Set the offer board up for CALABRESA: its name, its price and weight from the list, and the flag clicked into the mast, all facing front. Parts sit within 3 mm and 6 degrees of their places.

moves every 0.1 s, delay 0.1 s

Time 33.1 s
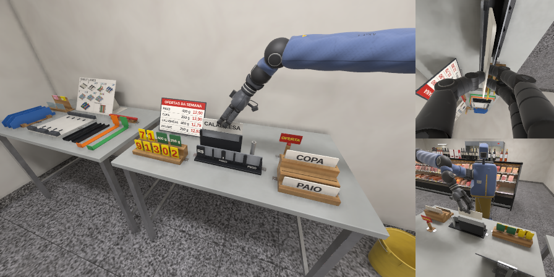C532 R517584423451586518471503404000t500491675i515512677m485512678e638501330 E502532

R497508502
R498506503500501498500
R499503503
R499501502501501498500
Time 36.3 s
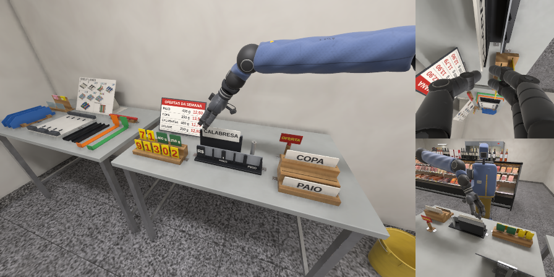C532 R491588431454584528462510408014t500481676i515517678m485518678e620501343 E502532

R448504508499499502500e461507523
R447504508499499502500e459508522
R447504507499498502500e459510520
R448504508499498502500e458510519
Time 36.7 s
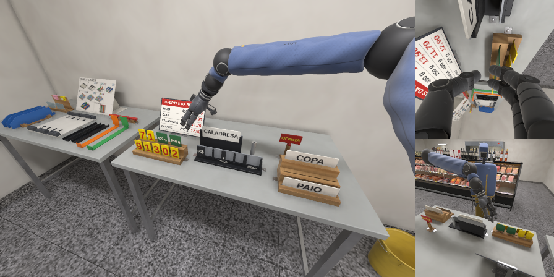C532 R469590435451584525464506407014t500481676i515517678m485518678e602504352 E502532

R448504508499499502500e457511518
R448504508499499502500e456511516
R448504507499499502500
R448504508499499502500
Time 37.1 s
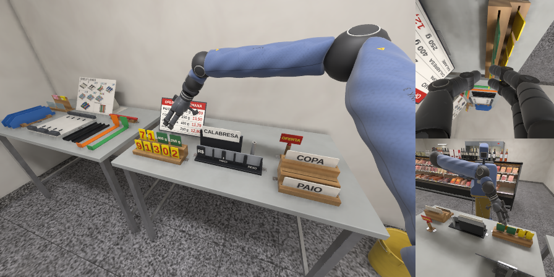C532 R447592438448583521466503406014t500481676i515517678m485518678e583507358 E502532

R448505508
R449504508500498502500
R452504507499498502500e454512507
R466509505
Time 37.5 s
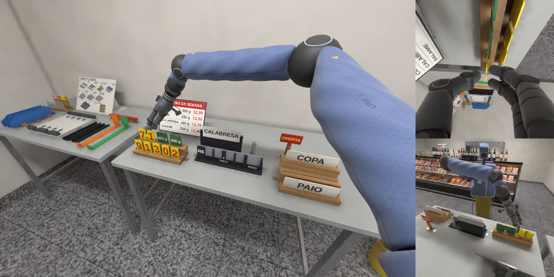C532 R426595442446582518468500405014t500481676i515517678m485518678e563512362 E502532

R480512502
R493509500
hold
hold
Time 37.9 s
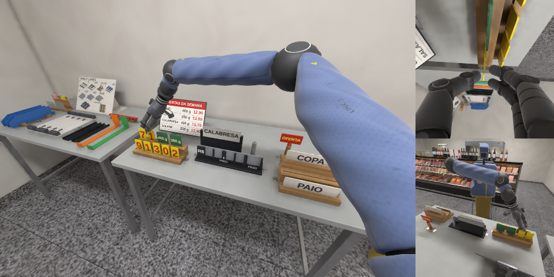C532 R421599443446582518468500405014t500481676i515517678m485518678e558514363 E502532

hold
R499506499
R499513499
R499516499
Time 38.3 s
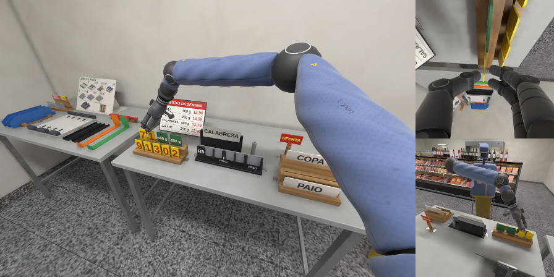C532 R421602443446582518468500405014t500481676i515517678m485518678e558516364 E502532

R499514499
R499513499
R499511499
R499507499
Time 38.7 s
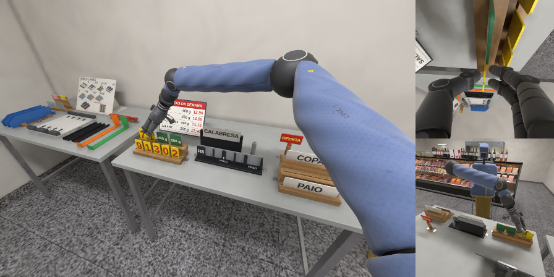C532 R421608443446582518468500405014t500481676i515517678m485518678e558520365 E502532

hold
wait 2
Rt500504500i500496500m500496500
hold
Rt500504500i500496500m500496500
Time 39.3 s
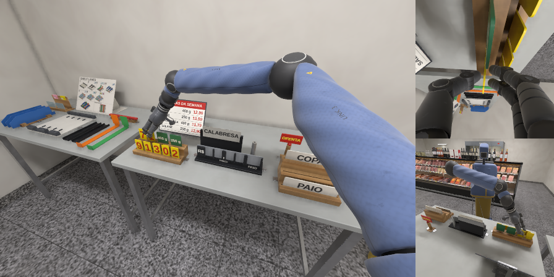C532 R421608443446582518468500405011t500483676i515516678m485516678e558520365 E502532

Rt500504500i500496500m500496500
Rt500504500i500496500m500496500
Rt500504500i500496500m500496500
Rt500499500i500501500m500495500
